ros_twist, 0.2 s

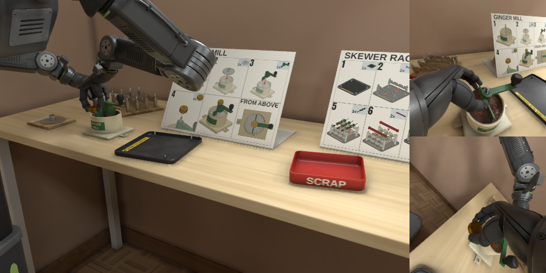R 381 -28 125, 0 -1 -100, 20 98 -1, 22, tips 12 22 105, 21 57 105, 5 57 105, -8 35 47, -18 35 43. L 519 27 118, -23 -64 -74, -94 33 0, 33, tips 12 -16 104, 20 -62 106, 5 -62 105, -8 -34 56, -17 -33 50. Base. Camera -611 -636 417, 91 25 -33, 25 -97 -3

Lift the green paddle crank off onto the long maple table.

right_twist: {linear: {x: -0.003, y: -0.002, z: -0.205}, angular: {x: 0.00, y: -0.01, z: 0.03}}
right_gripper: {position: 0.008}
right_thumb: {thumb_x: 0.000, thumb_y: 0.000, thumb_z: 0.000}
right_index: {index_x: 0.000, index_y: 0.000, index_z: 0.000}
right_middle: {middle_x: 0.000, middle_y: 0.000, middle_z: 0.000}
right_ring: {ring_x: 0.000, ring_y: 0.000, ring_z: 0.000}
right_little: {little_x: 0.000, little_y: 0.000, little_z: 0.000}
left_twist: {linear: {x: -0.012, y: -0.035, z: -0.044}, angular: {x: 0.00, y: 0.00, z: 0.00}}
left_gripper: {position: 0.034}
left_thumb: {thumb_x: 0.000, thumb_y: 0.000, thumb_z: 0.000}
left_index: {index_x: 0.000, index_y: 0.000, index_z: 0.000}
left_middle: {middle_x: 0.000, middle_y: 0.000, middle_z: 0.000}
left_ring: {ring_x: 0.000, ring_y: 0.000, ring_z: 0.000}
left_little: {little_x: 0.000, little_y: 0.000, little_z: 0.000}
cmd_vel: {linear: {x: 0.000, y: 0.000}, angular: {z: 0.00}}
